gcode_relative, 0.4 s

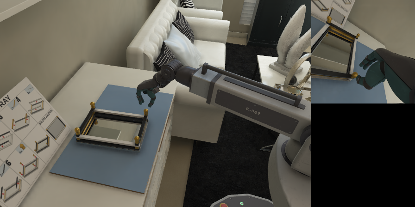R 654 -141 130, 0 1 -100, 96 -27 0, 28, tips 15 26 122, 23 69 123, 7 69 123, -8 30 73, -18 31 64. Base. Camera 365 696 839, 22 -75 -63, -96 -29 2

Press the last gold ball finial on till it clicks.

G91 G1 X-0.4 Y0.3 Z66.3 A0.0 B0.0 C0.0 S38.1
M100 (thumb) -0.2 -4.9 0.0
M100 (index) 0.2 3.2 0.0
M100 (middle) -0.2 4.3 0.0
M100 (ring) 0.1 1.1 3.4
M100 (little) -0.4 1.1 1.9
